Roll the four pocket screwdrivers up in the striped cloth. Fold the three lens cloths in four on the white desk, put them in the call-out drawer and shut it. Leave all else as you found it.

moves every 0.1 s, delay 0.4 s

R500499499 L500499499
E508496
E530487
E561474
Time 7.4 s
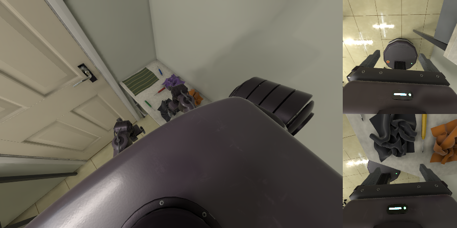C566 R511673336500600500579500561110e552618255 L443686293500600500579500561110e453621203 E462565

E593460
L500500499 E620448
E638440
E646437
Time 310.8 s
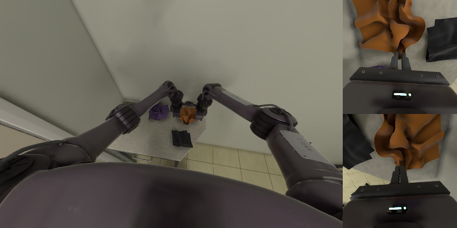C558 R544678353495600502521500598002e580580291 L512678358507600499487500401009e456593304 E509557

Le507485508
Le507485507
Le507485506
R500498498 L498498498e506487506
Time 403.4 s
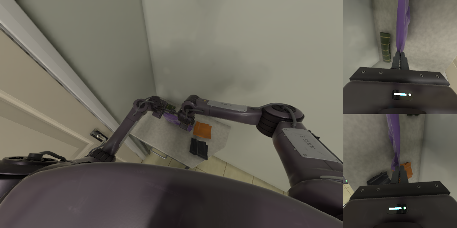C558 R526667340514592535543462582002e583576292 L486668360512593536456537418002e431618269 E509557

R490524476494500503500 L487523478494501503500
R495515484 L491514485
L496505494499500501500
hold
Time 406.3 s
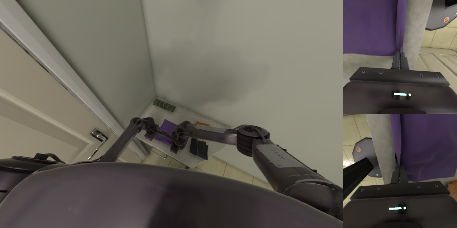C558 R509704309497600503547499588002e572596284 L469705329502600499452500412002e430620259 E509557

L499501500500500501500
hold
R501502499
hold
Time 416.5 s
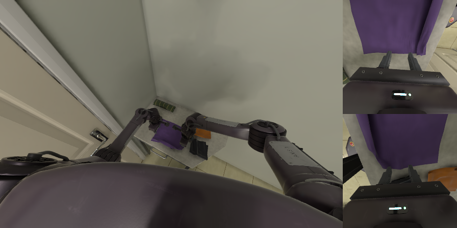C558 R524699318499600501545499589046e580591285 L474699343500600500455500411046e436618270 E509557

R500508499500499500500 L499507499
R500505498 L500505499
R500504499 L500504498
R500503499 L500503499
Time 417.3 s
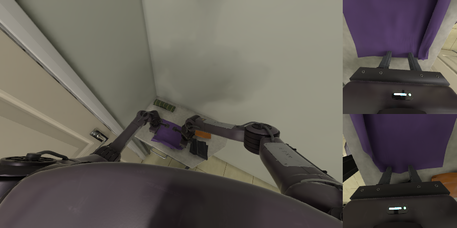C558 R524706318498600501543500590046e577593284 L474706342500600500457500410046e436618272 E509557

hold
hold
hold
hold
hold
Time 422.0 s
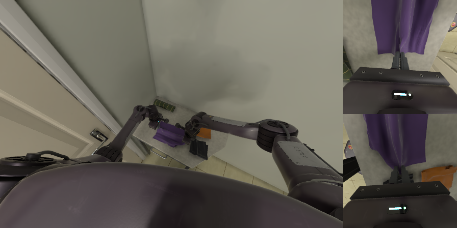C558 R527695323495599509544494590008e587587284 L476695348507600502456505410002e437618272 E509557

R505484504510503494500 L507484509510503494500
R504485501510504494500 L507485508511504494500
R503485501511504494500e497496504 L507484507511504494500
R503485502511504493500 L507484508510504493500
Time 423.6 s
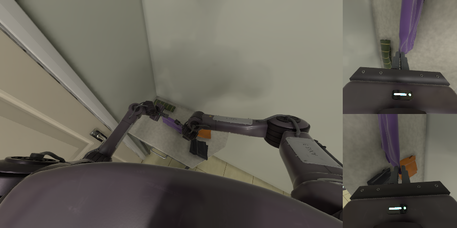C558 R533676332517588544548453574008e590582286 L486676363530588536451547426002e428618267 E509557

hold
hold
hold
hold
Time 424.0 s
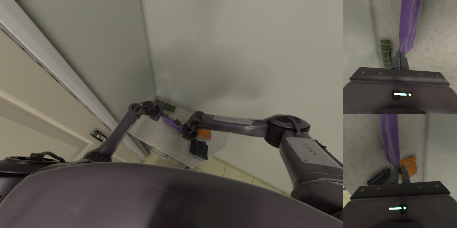C558 R533676332517588544548453574008e590582286 L486676362530588536451547426002e428618267 E509557

hold
hold
hold
hold
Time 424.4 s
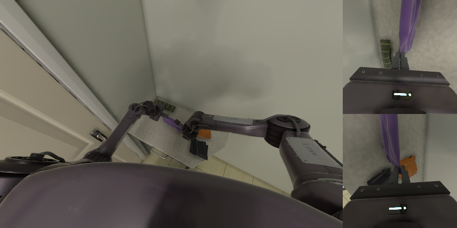C558 R533676332517588544548453574008e590582286 L486676362530588536451547426002e428618267 E509557

hold
R503508497504501497500 L503508500504501497500
R504515495507502494500 L505515499508501495500
R499513492506501495500 L500513494507501496500
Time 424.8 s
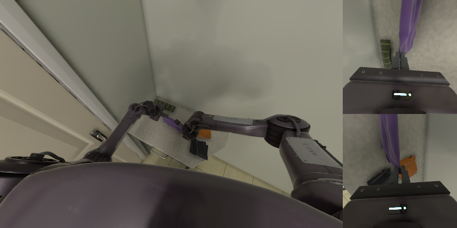C558 R533676332517588544548453574008e590582286 L486676363530588536451547426002e428618267 E509557

R494507489504500498500 L495507489504501497500
R492506487503500499500 L492505487503500498500
R492506486 L492506486
R490506483 L490507483
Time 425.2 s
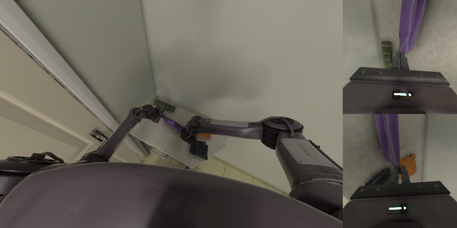C558 R534681331523584549547446570008e587584286 L487681362534584541453554430002e426618265 E509557

R487507480500500500500 L488507480
R486507478 L486507479
R487507478e488511497 L486507479
R488510480 L487510480
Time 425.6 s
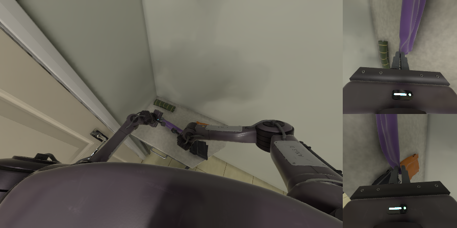C558 R530683326524582552546443568008e585588285 L484683357536582544454557432002e421618259 E509557

R489514482 L489514482e495498486
R489516482 L490515483e497498487
R490515483 L490516483
R491516485 L491517485
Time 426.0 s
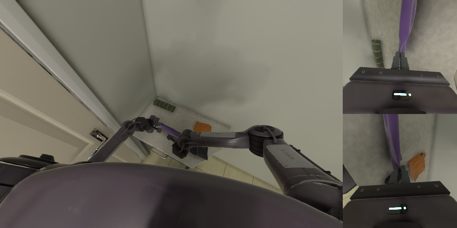C558 R524687317524582552546443568008e580594283 L478687348536582544454557432002e415616251 E509557

R493518487 L493518486
R493519487 L493518487
R493517488 L493516488
R496510493 L496510492
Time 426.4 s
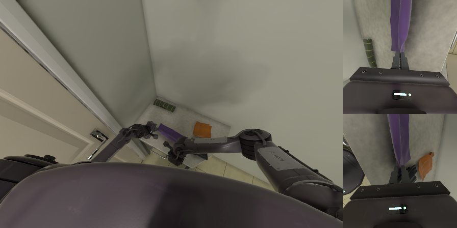C558 R519694310525582552546443568008e575598282 L473694341536582544454557432002e413616245 E509557

hold
hold
R502499499 L501499500
hold
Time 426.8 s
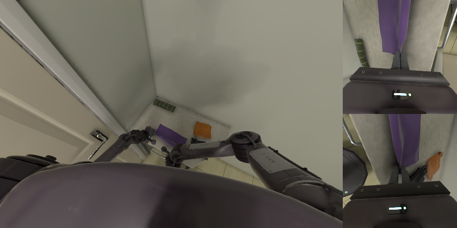C558 R516702305525582552546443568008e569601280 L470702336536582544454557432002e412615243 E509557

hold
hold
R500499498500500500510 L500499498501500500510
R500499498500500500511 L500499498501500500518
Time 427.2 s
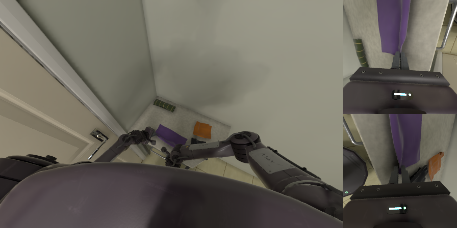C558 R516702305524582552546443568008e568601280 L470702336536582544454557432002e412615242 E509557

R500499498
R500499498 L500498498
R500499498 L500499497
R499499497 L499499496
R496499493499500501500 L496498493498500501500
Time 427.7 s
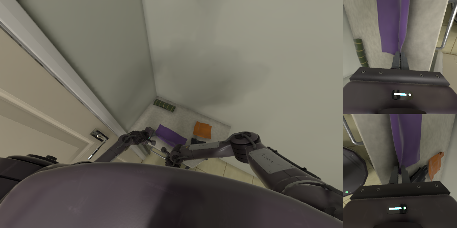C558 R516702305524582552546443568008e568601280 L469702336536582545454557432006e412615242 E509557

R493498488498500502500 L494497489497500501500
R493497487498500502500 L492497487498500502500
R494496488497500502509 L493496488497500502508
R497493492493500504500 L497492492493500504500
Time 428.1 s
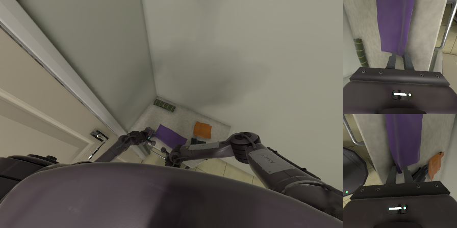C558 R516702304525582552546443568019e568601280 L469702335536582545454557432020e411615241 E509557

R500489497490500506517 L500488498490500507517
R501486501489500508500e519491503 L502486501489500508500
R502486501489500508512 L502486501489500508517
R501485500489500508500 L501486500489500508500e517509518
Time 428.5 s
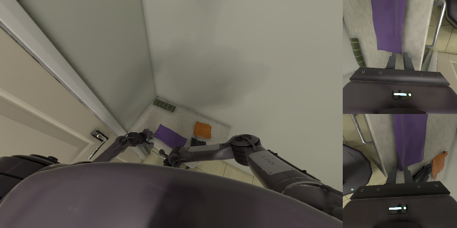C558 R513701299522584549547447570019e569603278 L466701331534585541453553430020e408613239 E509557

R500486499490500507500 L501486499489500507500
R500491499494500504500 L500490498493500504500
hold
hold
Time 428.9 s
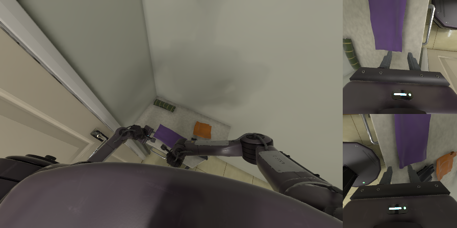C558 R512696299512593534552464578045e577600278 L466696330524593527448536423045e410614245 E509557

hold
R501498506497494501504 L504498499498494501504
R502496514495487503508 L507496498495487502508
R504495519494484504500 L508496497494485502500
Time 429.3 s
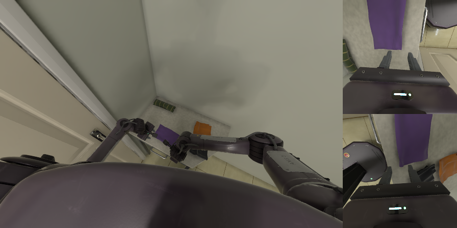C558 R512692299506597525554476581045e581599278 L465692330518597517446524420045e415617249 E509557

R504496517494484503511 L508496497494485501511
R502496516495485503500 L508495497493485501500
R501495516495485504504 L506495497493485502504
R502495517494485504500 L507496496494484502500
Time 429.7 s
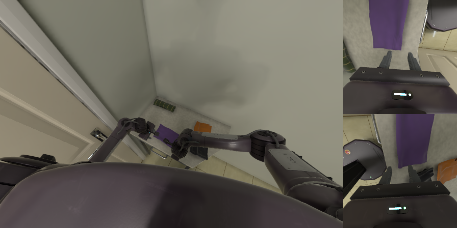C558 R513691302502598522546480586045e583596280 L467691330515598515453520414045e419618250 E509557

R503495516494485503504 L507496497494484502504
R503496516494484503500e494488511 L507495497494485501500
R502496516495484503500e491488512 L508495497494485501500
R499495514497485501500 L508495495497485500500
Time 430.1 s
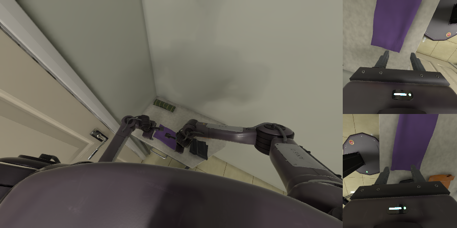C558 R513689310493599512525490596060e585590283 L470689329510599508474510404060e430621250 E509557

R497495511499486500500 L509495494500484499500
R496494510500486500500 L509495493501484499500
R496494511500486500500 L510495494501484498500
R495495512500486500500 L510495494500484498500
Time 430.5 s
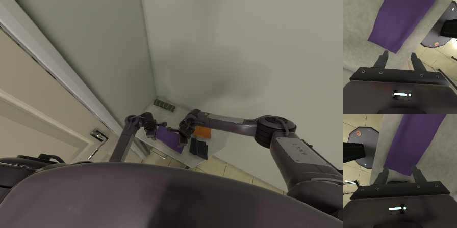C558 R514688318486599501501499600064e583585288 L473688328507600501498501400064e442623250 E509557

R496495512501486500500 L510495495500484498500
R497495511501486500500 L509495494501484498500
R496495511500485500500 L509495494501484498500
R496494511500485500500 L509495493501484499500
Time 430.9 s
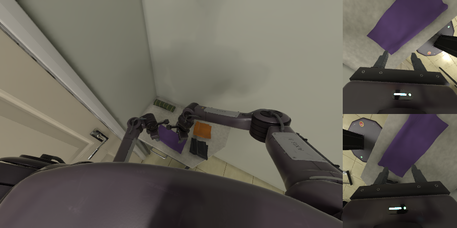C558 R513686323486599497479500598064e578582292 L477686326509600503523501403064e444623245 E509557

R496494510500486500500 L509495494501484499500
R494496508500486500500 L509496495501485498500
R491496506500486500500 L510496497501487498500
R490496504500486501500 L509496497501488499500
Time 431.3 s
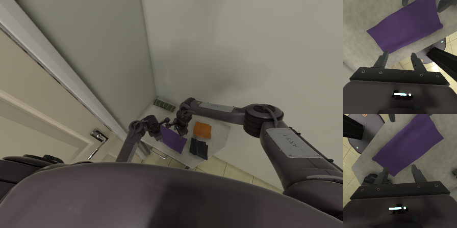C558 R511684329487599494458500591064e572579295 L481684323511599506546500411064e443623240 E509557

R490496503500485501500 L508496497502488499500
R491495503500485500500 L509496497502488499500
R491495503500485500500 L509496497501488499500
R490496504500486500500 L509495497501488499500
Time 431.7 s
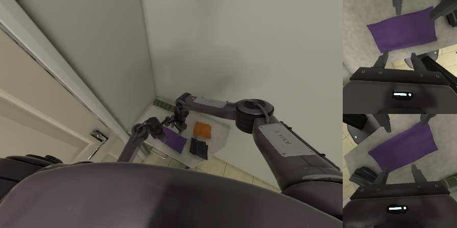C558 R508682333489599491439500579064e564576297 L485682322511599510565500424064e441623237 E509557

R491496504500487500500 L508496497501488499500
R495497502500492501500 L505498498501493499500
hold
R501499498500500500500
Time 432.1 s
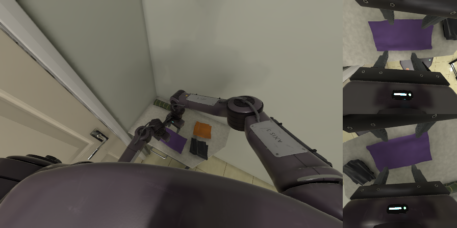C558 R503680335490599488423500563064e556574299 L489681321511598514578500438064e437622237 E509557

R501499498
hold
hold
R501504498e498503500 L500504499e501506502
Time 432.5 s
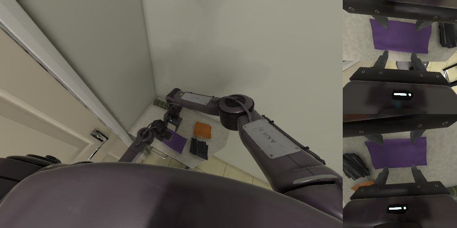C558 R501680336491599487415500553064e551573299 L491680320510598516585500447064e435622237 E509557

R501512499e498511500 L501512499e501514502
R501519499e497520500 L501520499e501520502
R501524499e495524498 L501524499e501521502
R501524498e495524498 L500524499e500520502
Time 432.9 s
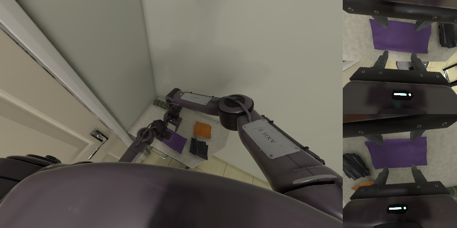C558 R501680336492599487415500553064e550573299 L491680320510598516585500447064e435622237 E509557

R500520498e497521499 L500521499e501520502
R500518499e498520500 L500519499e501520502
R501517499e499519500 L501516499e502521501
R501512498e502516502 L501511499e504520499
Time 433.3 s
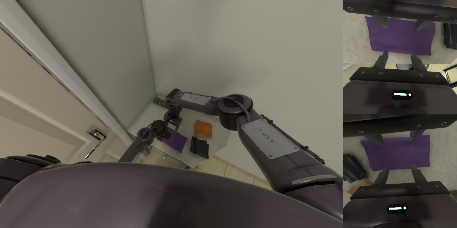C558 R501681337492599487415500553064e549573299 L491681320510598516585500447064e435622238 E509557

Le504511499
hold
hold
L500501499
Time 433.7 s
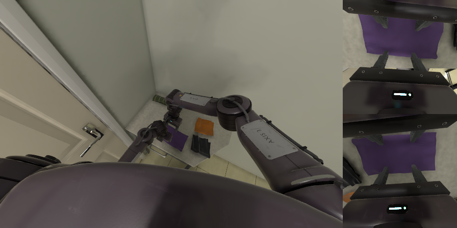C558 R501681336492599487415500553064e549573299 L491681321510598516585500447064e435622238 E509557

hold
R501501499 L501501500
R501505499500499500500 L502505500501499500500
R501509499 L502509500
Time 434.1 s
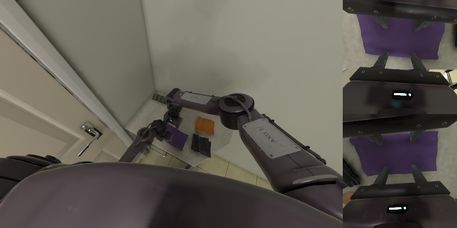C558 R501679336492599487415500553064e550572299 L491679320510598516585500447064e435622237 E509557

R501510499500499500500 L502511501501499500500
R501509499 L503510501501499499500
R501507499501499500500 L501507500
R501504499 L501504499
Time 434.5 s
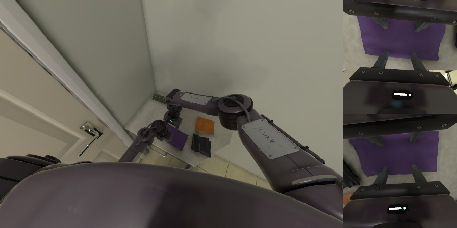C558 R501681336492599486415500553064e549573299 L492681321510598517585500447064e434622238 E509557

R501503499500500500500 L501503498
R501503498 L501503499
R501503498 L500503499
R501503498 L500502499
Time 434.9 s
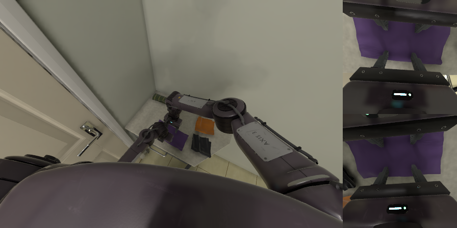C558 R501685337492599486414500551064e547575297 L492685321511598518586500448064e433622240 E509557

hold
hold
hold
R501500498500500500492 L501501499500500500492
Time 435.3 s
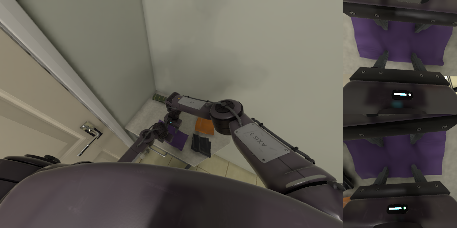C558 R501687337492599486414500551064e545577296 L492687321511598518585500448064e432622241 E509557

hold
hold
hold
hold
hold
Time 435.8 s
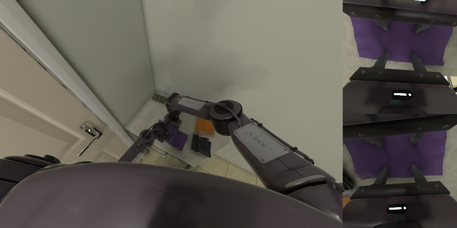C558 R501687337492599487414500551064e545577297 L492687322511598518585500448064e432622241 E509557

R501500499500500500493 L500501499500500500493
hold
R501500498
hold
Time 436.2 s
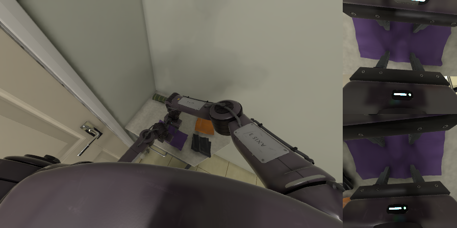C558 R501687337492599487414500551056e545577297 L492687322511598518585500448056e432622241 E509557

hold
R501500498500500500493 L501501499500500500493
hold
hold
hold
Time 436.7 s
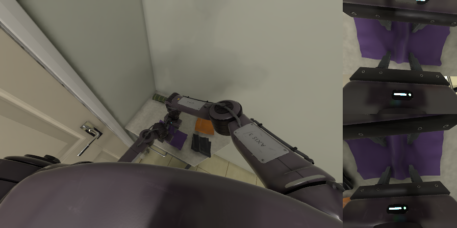C558 R501687337492599487414500551049e544577297 L492687322511598518585500448049e432622241 E509557

R501500498500500500492 L500501499500500500492
hold
hold
hold
R501500499500500500493 L501501498500500500493
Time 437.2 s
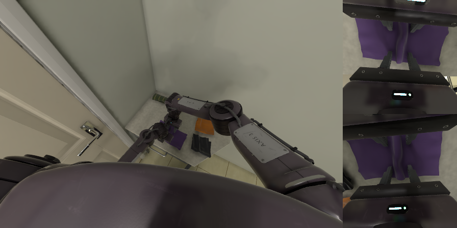C558 R501687337492599487414500551036e545577297 L492687322511598518585500448036e432622241 E509557

hold
R501500498
hold
hold
R501500498500500501492 L500501499500500501493
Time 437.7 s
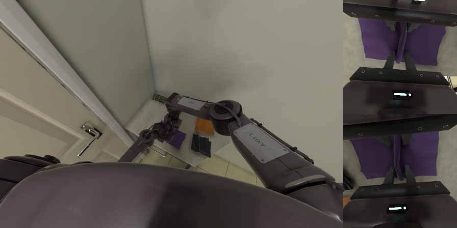C558 R501687337492599487414500551028e544577297 L492687322511598518585500448028e432622241 E509557

hold
R501500499500500500500
hold
hold
R501500498500500500493 L500501499500500500493
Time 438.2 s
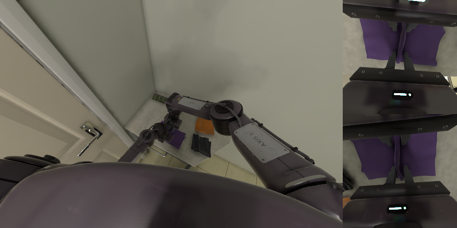C558 R501687337492599487414500551020e545577297 L492687322511598518585500448021e432622241 E509557

hold
hold
R501500499500500500495 L500501498500500500494
hold
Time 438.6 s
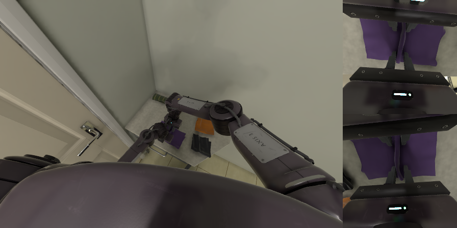C558 R501687337492599487414500551014e545577297 L492687322511598518585500448015e432622241 E509557

hold
hold
R500500499500500500495 L500501499500500500495
L500501499500500500495
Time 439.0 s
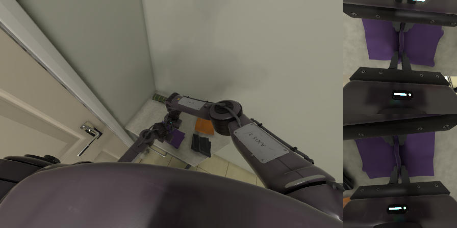C558 R501687337492599486414500551008e544577297 L492687322511598518585500448010e432622241 E509557

L500501498
hold
hold
hold
hold
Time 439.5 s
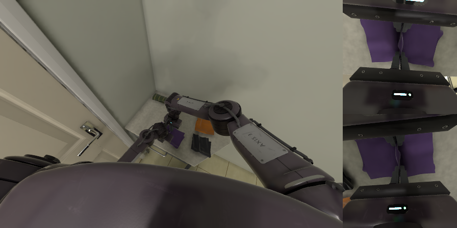C558 R501687337492599486414500551003e544577296 L492687322511598518585500448004e432622241 E509557

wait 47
R501497499 L500497498
R501486499 L500487498
R502476499 L501477499
R502471499 L501473498
R502472498501500502500 L500473498501500502500
R499475499504500507500 L499475500504500507500
R498478500507500511500 L497477501506500512500
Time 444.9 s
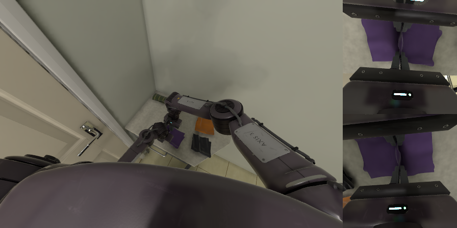C558 R501685337492599486414500551002e546575297 L492684321511598518585500448003e433622240 E509557

R497478501508500513500 L496478501507500513500
R496477501508500514500 L497479500508500513500
R496477500508500514500 L497478499508500513500
R497480500507500512500 L496480500506500511500
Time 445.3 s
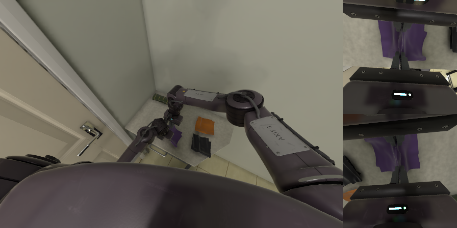C558 R501673337488599489414495551002e558569300 L492673322507598521585505448003e432622241 E509557

R499488499 L498489499503500506500
R500496499501500502500 L500497499501500502500
hold
hold
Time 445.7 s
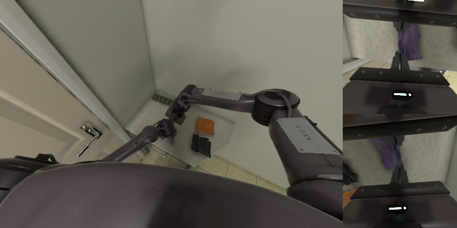C558 R499663337468595501418472549002e577567298 L490663322487594532582528450003e420618257 E509557

hold
hold
hold
hold
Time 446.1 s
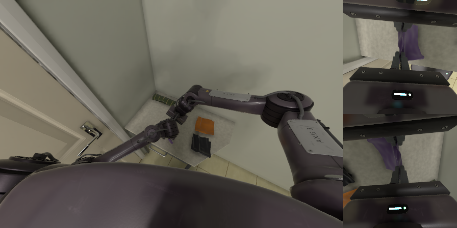C558 R498660337463593504419465548002e582566296 L489661322482592535580534451003e420617261 E509557

hold
hold
hold
hold
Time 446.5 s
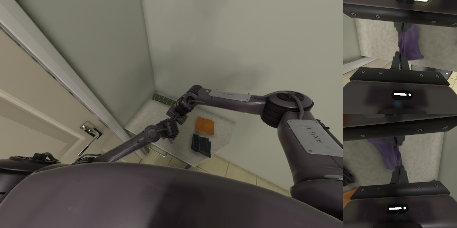C558 R498660337463593504419466548002e581566296 L489661322482592535580534451003e420617261 E509557

hold
hold
hold
hold
